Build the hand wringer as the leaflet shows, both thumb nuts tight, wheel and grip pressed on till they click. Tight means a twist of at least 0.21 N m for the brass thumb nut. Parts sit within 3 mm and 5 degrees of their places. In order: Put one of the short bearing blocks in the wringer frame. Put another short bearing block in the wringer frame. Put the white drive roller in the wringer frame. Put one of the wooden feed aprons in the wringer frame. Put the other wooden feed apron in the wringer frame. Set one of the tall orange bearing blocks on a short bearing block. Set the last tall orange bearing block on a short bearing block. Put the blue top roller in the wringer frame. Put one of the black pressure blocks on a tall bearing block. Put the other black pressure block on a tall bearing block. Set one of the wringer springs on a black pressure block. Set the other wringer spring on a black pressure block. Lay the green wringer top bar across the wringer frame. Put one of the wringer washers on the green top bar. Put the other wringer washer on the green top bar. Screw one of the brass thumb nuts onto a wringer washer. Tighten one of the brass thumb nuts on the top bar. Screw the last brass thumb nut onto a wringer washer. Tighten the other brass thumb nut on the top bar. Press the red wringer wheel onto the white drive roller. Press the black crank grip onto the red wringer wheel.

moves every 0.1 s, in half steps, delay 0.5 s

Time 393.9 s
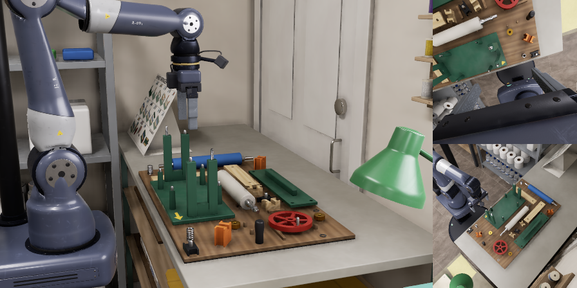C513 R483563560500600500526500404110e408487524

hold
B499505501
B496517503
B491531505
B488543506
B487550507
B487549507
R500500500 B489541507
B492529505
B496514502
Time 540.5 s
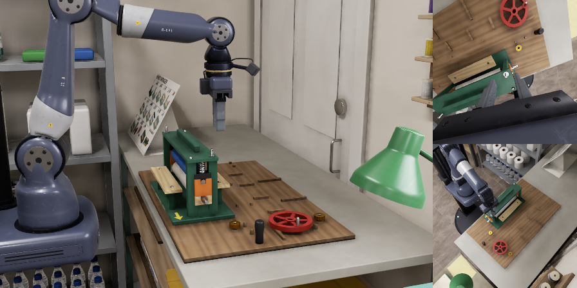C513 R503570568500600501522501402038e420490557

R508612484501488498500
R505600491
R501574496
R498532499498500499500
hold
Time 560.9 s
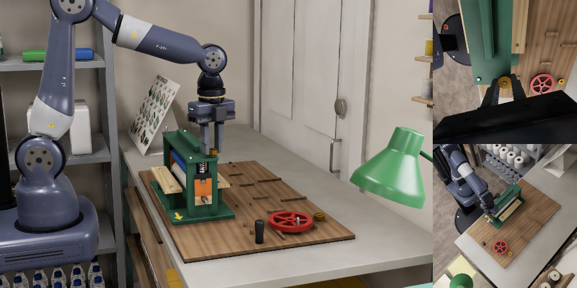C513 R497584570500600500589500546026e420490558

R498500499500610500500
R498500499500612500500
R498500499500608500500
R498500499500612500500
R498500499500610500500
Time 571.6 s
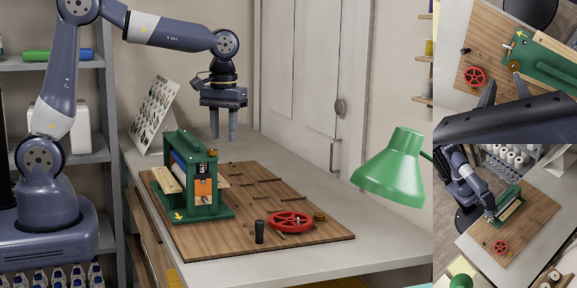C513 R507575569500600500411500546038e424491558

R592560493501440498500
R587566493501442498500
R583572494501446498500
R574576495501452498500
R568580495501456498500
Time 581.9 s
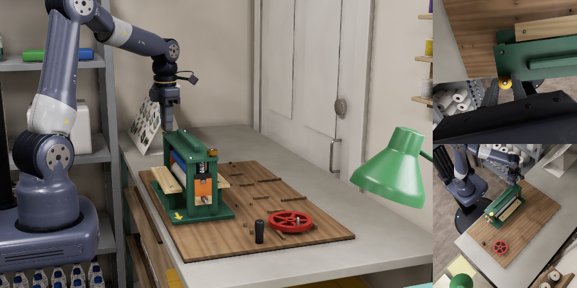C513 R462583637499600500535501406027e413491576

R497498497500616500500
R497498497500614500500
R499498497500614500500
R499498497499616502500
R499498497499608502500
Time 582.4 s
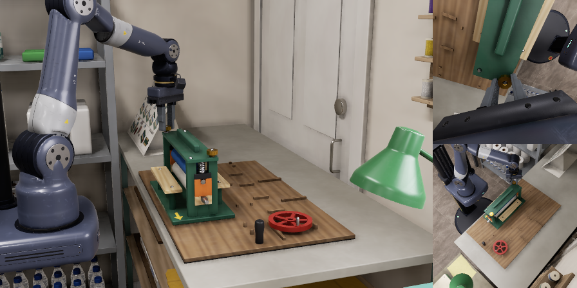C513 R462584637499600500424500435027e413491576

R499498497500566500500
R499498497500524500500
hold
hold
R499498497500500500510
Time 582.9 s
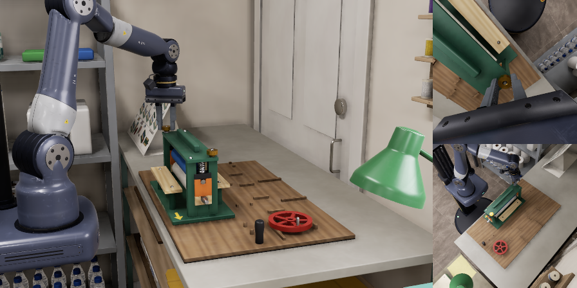C513 R462584637499600500403499526027e413491576

R499498497500500500505
hold
hold
R501498498500492500500
R501498498500452500500
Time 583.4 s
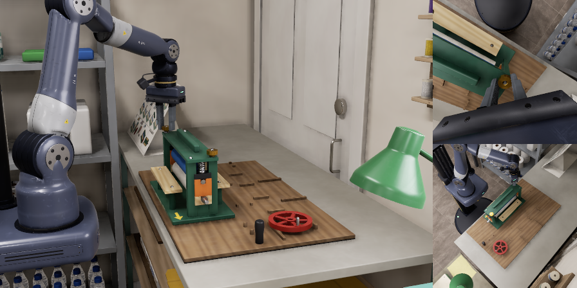C513 R462584637499600500411499545027e413491576

R499500497500412500500
R499500497500392500500
R499498497502390501500
R501498498502388501500
R501500498502390501500
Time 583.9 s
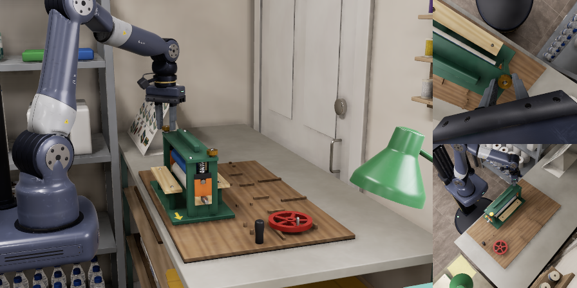C513 R461583637499600500408499538032e413491576

R501500498500390500500
R499498497500390500500
R499498497502390501500
R499498497502388501500
R501500498500390500500
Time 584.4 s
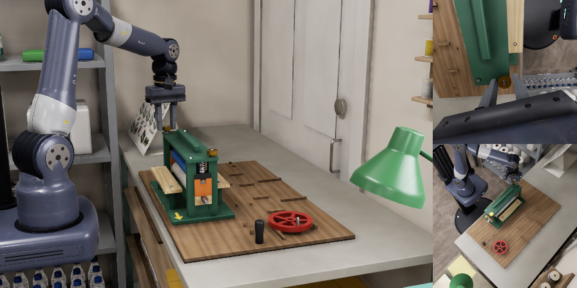C513 R461583637499600500419499441032e413491576

R501500498500388500500
R499498497502388501500
R499498497502390501500
R499500497502390501500
R501500498500390500500
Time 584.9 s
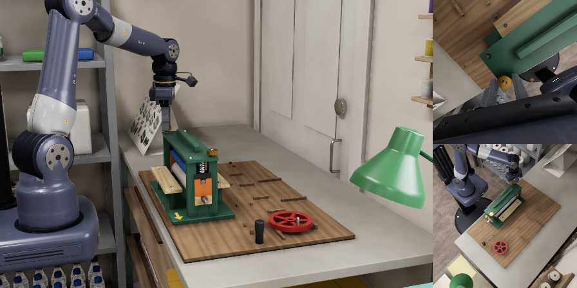C513 R461583637499600500511500401032e413491576

R501498498501388498500
R499498497502390501500
R499498497502388501500
R501500498500388500500
R501500498501390498500
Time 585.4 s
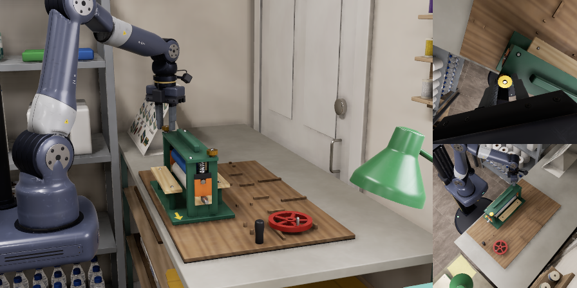C513 R461584637499600500592501461032e413491576

R501498498502392501500
R499498497502390501500
R499500497500390500500
R499500497501390498500
R501498498502398501500
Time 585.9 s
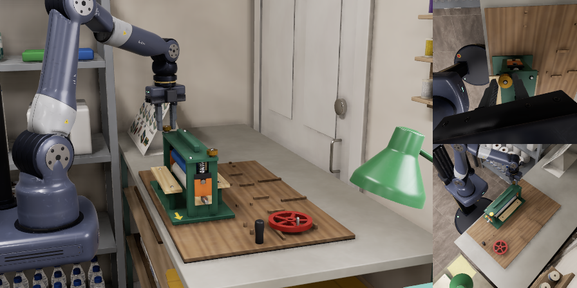C513 R461583637499600500579501562032e414491576

R501498498502438501500
R501500498500478500500
hold
R499498497
hold
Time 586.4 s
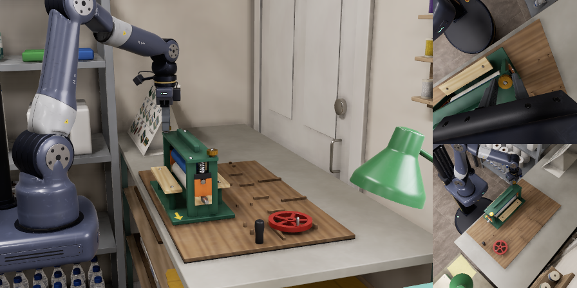C513 R461584637499600500486500599032e413491576

hold
R501500498500500500488
hold
hold
hold
R499498497500526500500
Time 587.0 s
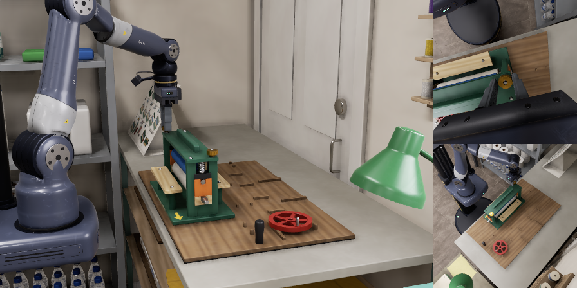C513 R461583637499600500468500595032e413491576

R499498497500570500500
R499498496500600500490
R499498496500608500500
R499498496498612499500
R499498496498610499500
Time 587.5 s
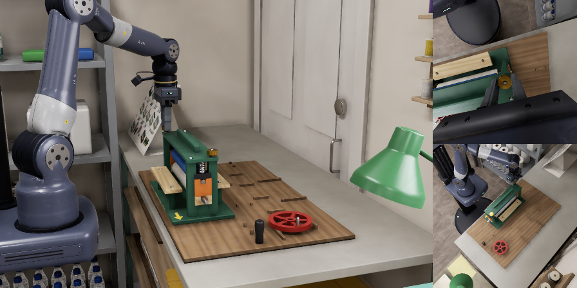C513 R461583637499600500470500596027e414491576

R499498496498610499500
R499498496497610501500
R499498496497610501500
R499498496497610501500
R498498495499610502500
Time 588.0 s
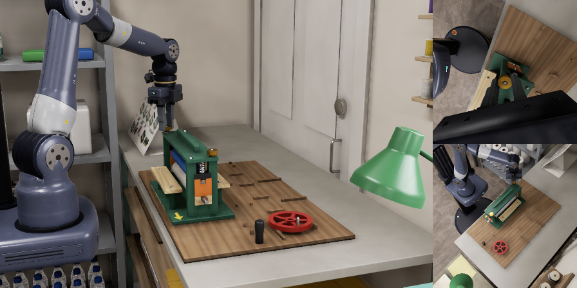C513 R461583637499600501570500572027e413491576

R498498495499612502500
R498498495497612501500
R498498495497610501500
R498498495499610502500
R498498495500610500500
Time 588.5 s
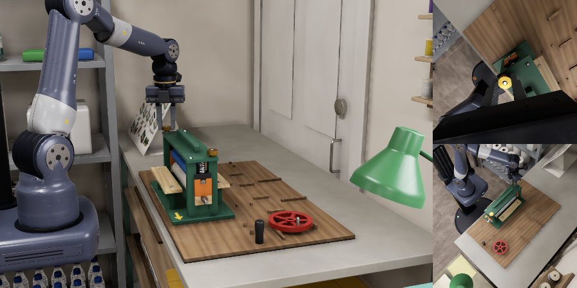C513 R462584638500600500599500486027e413491576

R498498495500610500500
R497500497499610502500
R497498497499612502500
R497498497499610502500
R497498497497610501500
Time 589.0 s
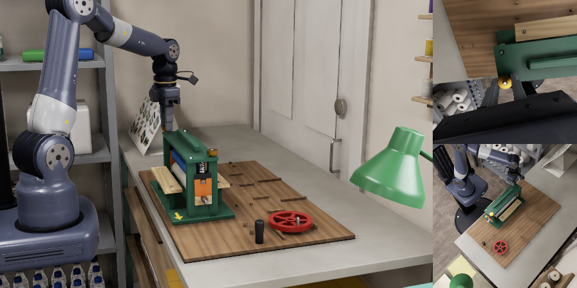C513 R462584637499600500536500407027e414491576

R497498497497610501500
R497498497498612499500
R497500497500610500500
R499500497499612502500
R499500497499610502500
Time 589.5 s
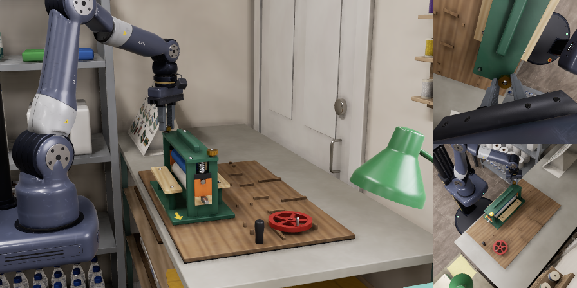C513 R462584637499600501437500423027e413491576

R499498497500586500500
R499498497500542500500
R499498497500512500500
hold
hold
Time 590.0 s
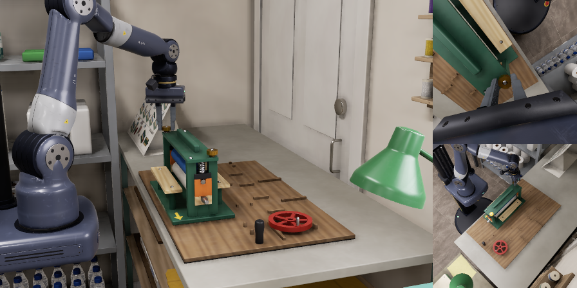C513 R462584637499600500401499517027e413491576

R499498497500500500510
R499498497500500500506
hold
hold
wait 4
R501500498500474500500
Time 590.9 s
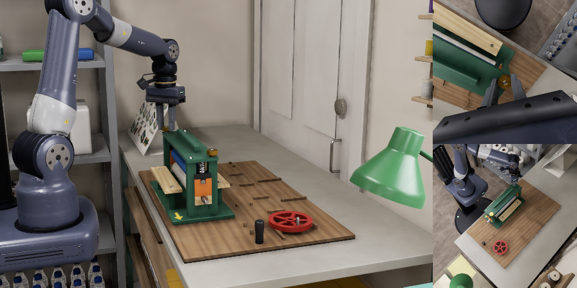C513 R461584637499600500411499545027e413491576

R501500498500428500500
R499500497500400500500
R499498497500392500500
R501498498502390501500
R501498498502390501500
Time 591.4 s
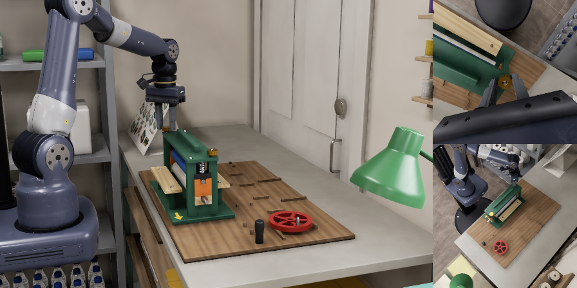C513 R461584637499600500409499542033e413491575

R499500497500390500500
R499500497500388500500
R501500498502388501500
R501498498502388501500
R499498497500390500500
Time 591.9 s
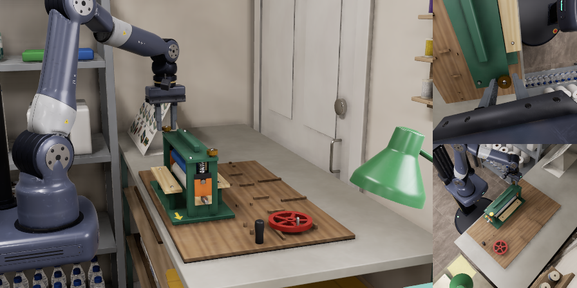C513 R461584637499600500413499451033e413491576

R499498497500390500500
R501500498502388501500
R501500498502390501500
R499498497500390500500
R499498497500388500500
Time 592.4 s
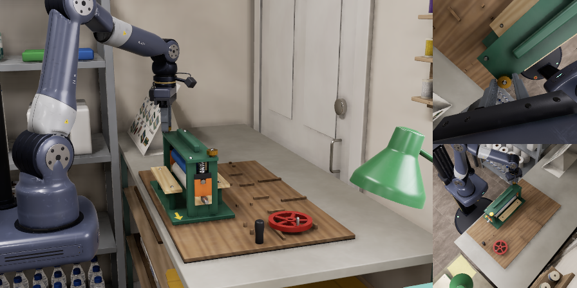C513 R461584637499600500500500400033e413491576

R501500498500390500500
R501500498502390501500
R499498497502390501500
R499498497503390499500
R499500497501390498500
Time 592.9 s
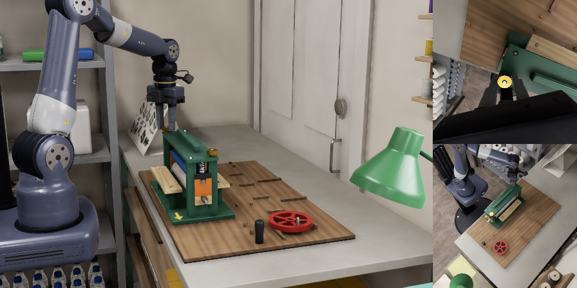C513 R461584637499600500587501452033e414491576

R501500498500390500500
R501498498500390500500
R501498498502388501500
R499498497502388501500
R499500497500390500500
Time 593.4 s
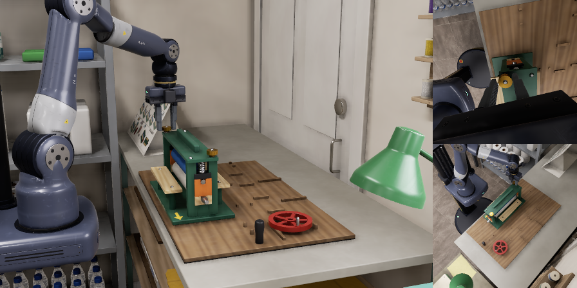C513 R461584637499600500585501552033e413491576

R499500497500414500500
R501498498502458501500
R501498498
hold
hold
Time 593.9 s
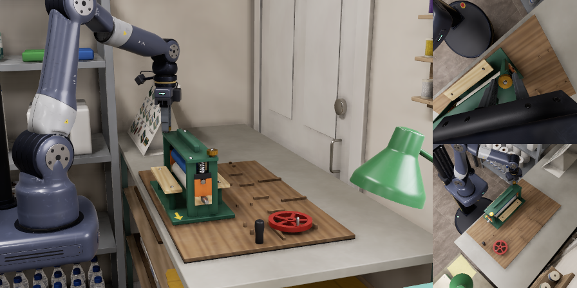C513 R461584637499600500497500600033e414491576

R499498497500500500488
hold
hold
hold
R501500498500526500500
R501500498498570499492
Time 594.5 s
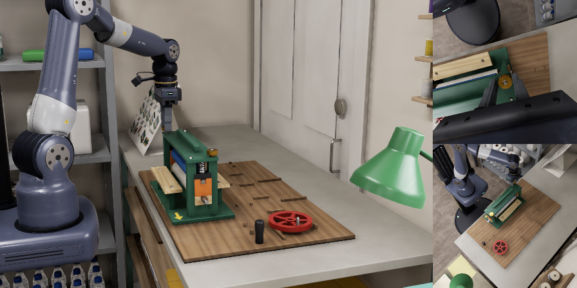C513 R461584637499600500468499595033e414491576

R501500496498600499500
R501500496498608499500
R501500496498612499500
R499500496498610499500
R499500496498612499500
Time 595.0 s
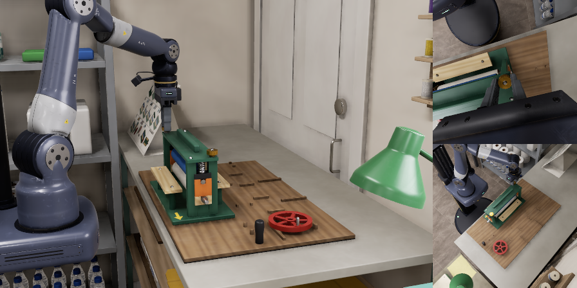C513 R461584637499600500476499597026e414491576

R499500496498612499500
R499500496497612501500
R500500494497610501500
R498500495499610502500
R498500495499610502500
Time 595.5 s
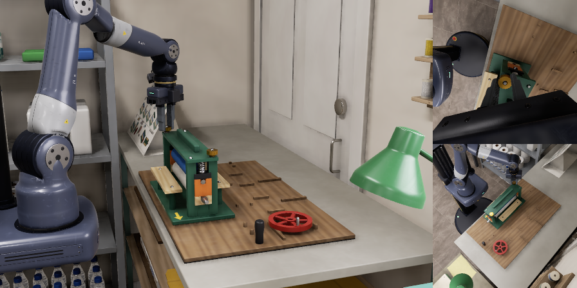C513 R461584638499600501569500572026e413491576

R498500495497612501500
R498500495497612501500
R498500495499612502500
R498500495499610502500
R498500495499610502500
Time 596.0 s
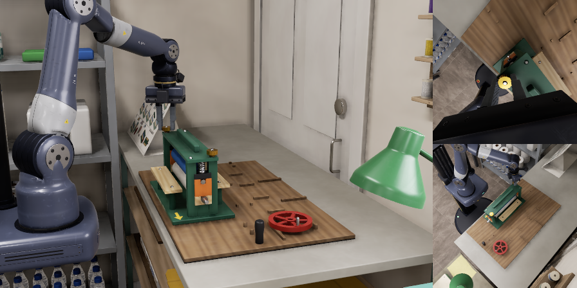C513 R462584638500600501597500476026e413491576

R497500497499610502500
R497500497500610500500
R497500497500612500500
R497500497499610502500
R497500497499610502500
